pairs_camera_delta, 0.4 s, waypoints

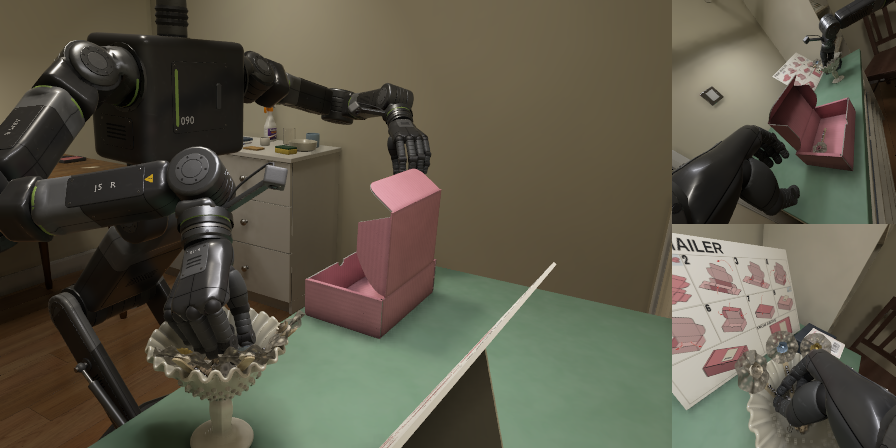R -102 150 584, 38 91 18, -22 28 -93, 0, tips 15 38 124, 16 54 125, 6 44 66, -10 41 58, -21 40 53. L 143 -103 1142, 1 100 -1, -14 2 99, 40, tips 15 -19 124, 21 -75 125, 4 -74 125, -12 -75 122, -28 -77 109. Base. Camera 1209, 3 -96 -29

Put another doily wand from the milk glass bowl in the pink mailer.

R: position x=+4 y=-14 z=-5 rotation rx=-1.7 ry=+2.4 rz=-8.0 thumb thumb_x=+1 thumb_y=+9 thumb_z=-3 index index_x=+2 index_y=-9 index_z=-3 middle middle_x=+0 middle_y=+1 middle_z=-3 ring ring_x=-1 ring_y=+2 ring_z=-2 little little_x=+0 little_y=+1 little_z=-1 | L: position x=+0 y=+0 z=+0 grip=+1 thumb thumb_x=+0 thumb_y=+1 thumb_z=+0 index index_x=+0 index_y=+1 index_z=+0 middle middle_x=+0 middle_y=+0 middle_z=+0 ring ring_x=+0 ring_y=+0 ring_z=+0 little little_x=+0 little_y=+0 little_z=+0 | base forward=+0 left=+0 turn_left=+0.0
